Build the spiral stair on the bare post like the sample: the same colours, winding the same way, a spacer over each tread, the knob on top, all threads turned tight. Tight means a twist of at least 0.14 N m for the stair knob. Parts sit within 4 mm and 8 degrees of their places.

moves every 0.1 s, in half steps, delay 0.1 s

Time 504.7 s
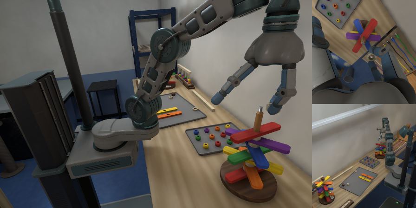C525 R561543350500600500516500401140t500374636i532500663m500533663r374500636e507510386

hold
R499502515
R499504530
R497504547
R496508551
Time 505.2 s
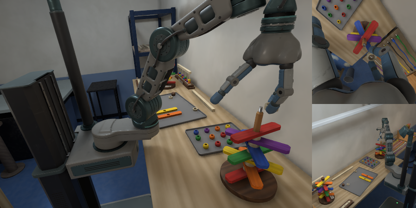C525 R561544353500600500516500401140t500374636i532500663m500533663r374500636e506509389

R498518537
R500526520
R499528506
R499524502
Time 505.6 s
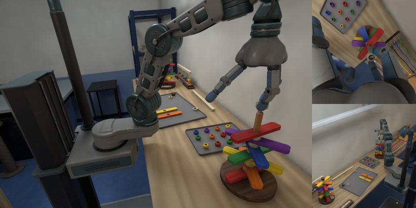C525 R560547360500600500516500401140t500374636i532500663m500533663r374500636e502506396

R500520500
R500516500
R500510500
hold
